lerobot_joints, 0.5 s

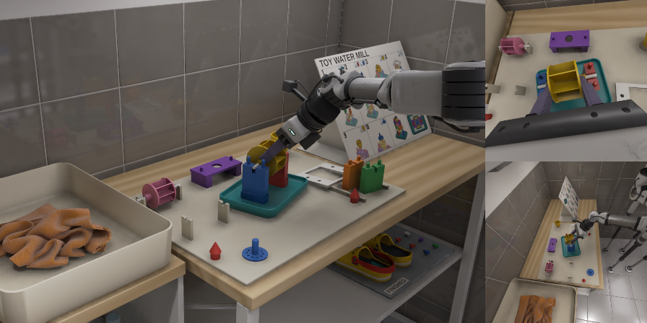R joints -93 100 100 130 125 50 -61, 703 207 118, 64 10 -76, 15 -99 0, 49. Torso joints 639. Base. Camera 27 1183 590, 57 -73 -38, -78 -62 2
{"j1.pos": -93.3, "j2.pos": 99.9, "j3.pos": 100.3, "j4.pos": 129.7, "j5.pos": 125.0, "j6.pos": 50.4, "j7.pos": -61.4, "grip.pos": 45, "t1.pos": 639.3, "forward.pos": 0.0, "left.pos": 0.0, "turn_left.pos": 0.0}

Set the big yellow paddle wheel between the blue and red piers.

{"j1.pos": -92.9, "j2.pos": 99.4, "j3.pos": 101.9, "j4.pos": 129.5, "j5.pos": 127.0, "j6.pos": 49.8, "j7.pos": -62.5, "grip.pos": 39, "t1.pos": 639.1, "forward.pos": 0.0, "left.pos": 0.1, "turn_left.pos": 0.0}
